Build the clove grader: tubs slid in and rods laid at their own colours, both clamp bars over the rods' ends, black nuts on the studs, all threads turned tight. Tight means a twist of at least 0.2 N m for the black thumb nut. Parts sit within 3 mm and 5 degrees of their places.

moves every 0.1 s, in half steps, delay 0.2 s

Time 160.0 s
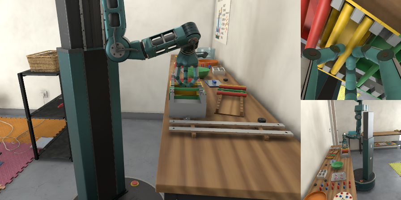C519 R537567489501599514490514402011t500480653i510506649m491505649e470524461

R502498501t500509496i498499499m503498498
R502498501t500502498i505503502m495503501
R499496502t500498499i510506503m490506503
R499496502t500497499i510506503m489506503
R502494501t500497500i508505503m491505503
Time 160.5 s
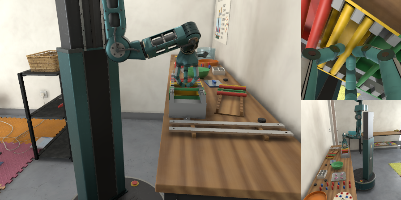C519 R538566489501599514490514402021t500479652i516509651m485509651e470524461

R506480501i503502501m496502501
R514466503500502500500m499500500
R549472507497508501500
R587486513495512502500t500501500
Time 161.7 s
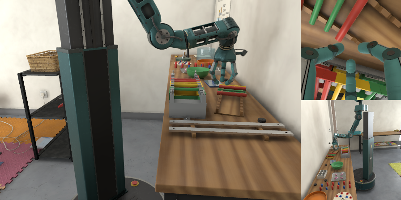C519 R587567497500600504466504406029t500477652i520512652m480512652e514511467

R528508504
hold
hold
hold
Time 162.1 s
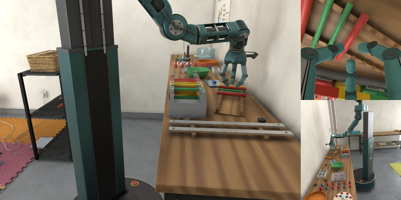C519 R592568498501600503464503407029t500477652i520512652m480512652e520506469

R499516497506500497500t500498500i501501500m499501500
R500534496512500495500
R498544495514500496500t500498500
R498544496512500495500
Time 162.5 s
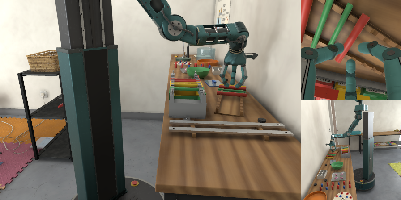C519 R592573497503600509464509407032t500476652i521512652m479512652e519507468

R498538496
R498530499
R499516502
R501506503
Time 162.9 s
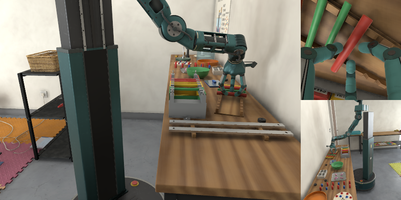C519 R592580497505599513464514408033t500475652i521512652m479512652e520507466

hold
hold
Rt500502500i498499500m502499500
Rt500505500i496498500m504498500
hold
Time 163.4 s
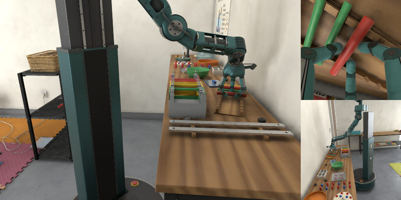C519 R592580497505599513464514408031t500476652i521512652m479512652e520507467

Rt500499500i496498500m504498500
R499500497t500502499i499499499m501499499
Rt500506497i495497497m505497497
Rt500511496i490494495m510494495
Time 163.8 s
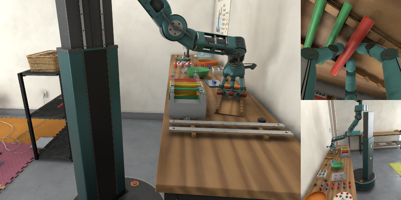C519 R592580497505599513464514408025t500477653i517510652m483510652e520507466

Rt500512495i488493494m512493494
R500498500i490494495m510494495
R500482500
R494464503
